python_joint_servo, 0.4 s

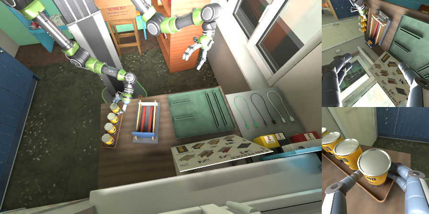R joints -35 8 72 -65 -81 -149, 485 -162 852, -6 -82 -57, -100 8 0, 47, tips 0 -32 145, 12 32 147, -12 32 147. L joints 23 38 84 22 -106 -110, 674 311 1140, 19 -80 -56, 34 59 -73, 109, tips 0 64 146, 12 -62 147, -12 -62 147. Torso joints 697. Base. Camera 1033 -147 1734, -37 24 -90, 60 80 -4
right.servo_j([-0.618, 0.148, 1.259, -1.137, -1.407, -2.607])
right.gripper.move(0.047)
right.move_thumb(0.000, -0.032, 0.145)
right.move_index(0.012, 0.032, 0.147)
right.move_middle(-0.012, 0.032, 0.147)
left.servo_j([0.408, 0.666, 1.470, 0.383, -1.852, -1.918])
left.gripper.move(0.109)
left.move_thumb(0.000, 0.064, 0.146)
left.move_index(0.012, -0.062, 0.147)
left.move_middle(-0.012, -0.062, 0.147)
torso.move(0.697)
base.move(0.000, 0.000, 0.000)

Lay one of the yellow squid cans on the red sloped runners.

right.servo_j([-0.614, 0.127, 1.437, -1.108, -1.477, -2.744])
right.gripper.move(0.032)
right.move_thumb(0.000, -0.011, 0.139)
right.move_index(0.012, 0.014, 0.143)
right.move_middle(-0.012, 0.013, 0.143)
left.servo_j([0.409, 0.666, 1.471, 0.384, -1.853, -1.918])
left.move_index(0.012, -0.063, 0.147)
